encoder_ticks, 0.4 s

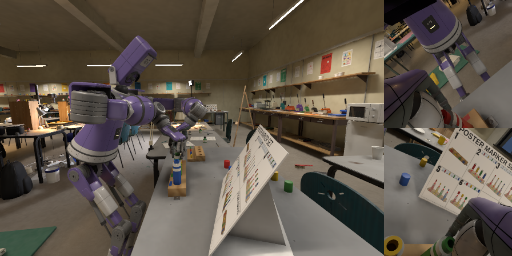R joints 112 59 -95 134 46 -88 96, 456 -193 947, 0 0 -100, 95 -32 0, 16, tips 14 24 124, 15 65 125, 6 45 63, -10 42 56. L joints 113 9 -93 74 123 -97 -109, 422 -31 946, 0 -1 -100, 99 11 0, 13, tips 16 -27 125, 15 -66 125, 7 -45 63, -10 -43 56. Torso joints 424. Base. Camera 642 -903 1181, -17 97 -15, 99 17 -1
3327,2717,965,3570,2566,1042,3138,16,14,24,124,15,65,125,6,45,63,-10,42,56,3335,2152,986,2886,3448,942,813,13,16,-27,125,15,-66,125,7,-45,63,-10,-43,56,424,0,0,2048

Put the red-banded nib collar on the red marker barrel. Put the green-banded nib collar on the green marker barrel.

3350,2772,937,3576,2569,1168,2995,17,15,23,124,15,66,126,6,45,63,-10,42,56,3330,2199,993,2933,3456,1018,927,15,16,-26,125,16,-67,125,7,-44,63,-10,-43,56,424,0,0,2048
